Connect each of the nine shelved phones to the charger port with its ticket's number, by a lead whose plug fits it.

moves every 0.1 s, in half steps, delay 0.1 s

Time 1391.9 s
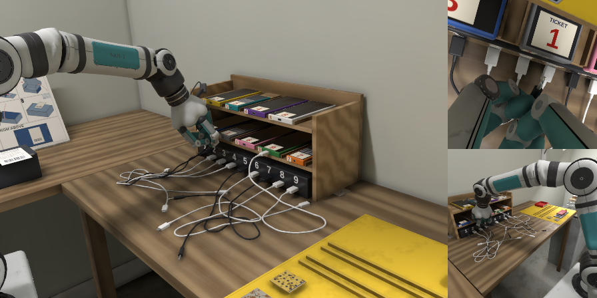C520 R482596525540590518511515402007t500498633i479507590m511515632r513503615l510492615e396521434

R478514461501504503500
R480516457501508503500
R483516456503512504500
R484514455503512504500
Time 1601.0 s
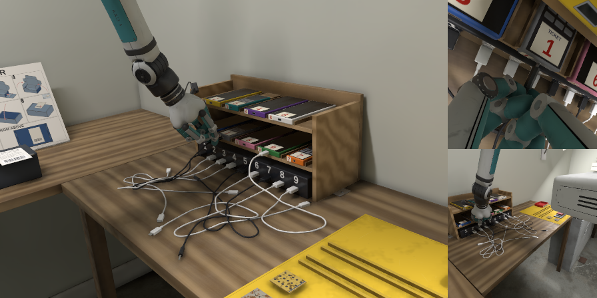C520 R484593526551584517528502404005t500492641i479507590m505507646r515501614l509493616e424451474

Rt500519494m493490491
Rt500519491m491484488
Rt500518489m490482487
Rt500515488
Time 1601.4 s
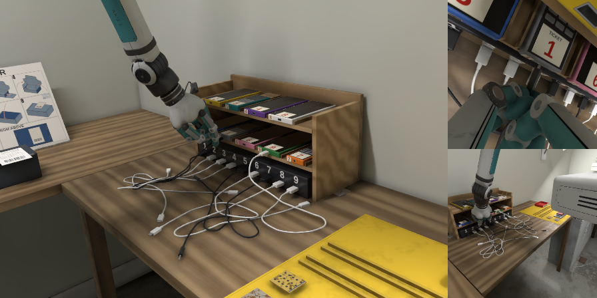C520 R484593526551584517529502404004t500499644i479507590m506512648r515502614l509495616e424451474

hold
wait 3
R501498498
hold
R503498499
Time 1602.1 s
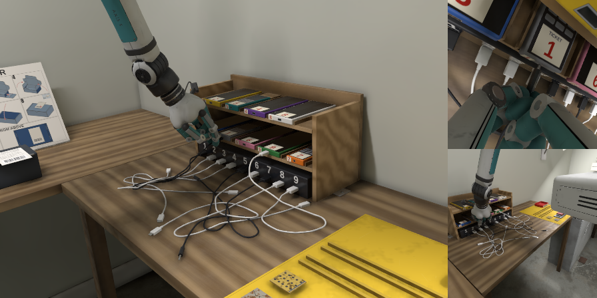C520 R484593526551584517529502404004t500498643i479507590m505512648r515502613l509495616e424451475

R504498500
R506498501
R506498501
hold
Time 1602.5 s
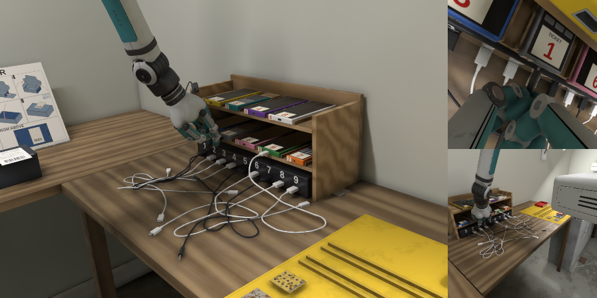C520 R485593526551585516528502404004t500499643i479507590m505512648r515502613l509495616e424452475

hold
hold
R503498502
R503496504
hold
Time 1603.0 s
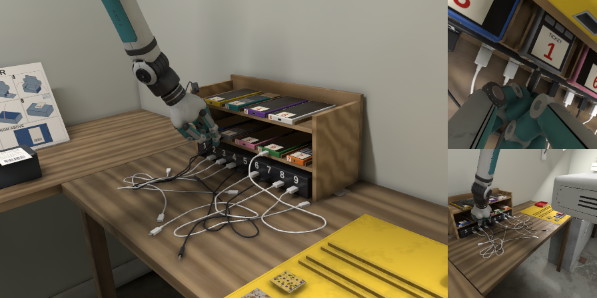C520 R484593527551585516528502404004t500499643i479507590m505512648r515502613l509495616e424452475

R505496503
hold
R504498505501500498500
hold
R503496506
